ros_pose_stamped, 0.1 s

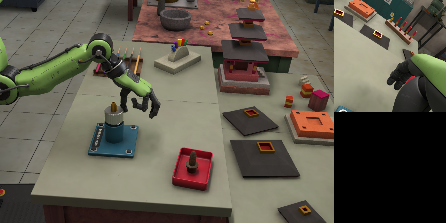R 539 -211 109, -1 0 -100, 98 -20 -1, 65, tips 20 9 125, 24 88 125, 6 89 125, -10 40 66. Base. Camera 518 -1207 749, 9 84 -54, 100 -7 6
pose: {position: {x: 0.5388, y: -0.2107, z: 0.1091}, orientation: {x: -0.774, y: -0.634, z: 0.002, w: 0.003}}
gripper: {position: 0.0649}
thumb: {thumb_x: 0.0198, thumb_y: 0.0086, thumb_z: 0.1248}
index: {index_x: 0.0240, index_y: 0.0884, index_z: 0.1254}
middle: {middle_x: 0.0061, middle_y: 0.0887, middle_z: 0.1255}
ring: {ring_x: -0.0098, ring_y: 0.0403, ring_z: 0.0662}
base: {forward: 0.0000, left: 0.0000, turn_left: 0.000}

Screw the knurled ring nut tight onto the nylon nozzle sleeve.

pose: {position: {x: 0.5318, y: -0.2478, z: 0.1090}, orientation: {x: -0.811, y: -0.585, z: 0.002, w: 0.003}}
gripper: {position: 0.0658}
thumb: {thumb_x: 0.0146, thumb_y: 0.0081, thumb_z: 0.1247}
index: {index_x: 0.0240, index_y: 0.0886, index_z: 0.1254}
middle: {middle_x: 0.0061, middle_y: 0.0888, middle_z: 0.1255}
ring: {ring_x: -0.0099, ring_y: 0.0401, ring_z: 0.0654}
base: {forward: -0.0001, left: 0.0000, turn_left: 0.000}
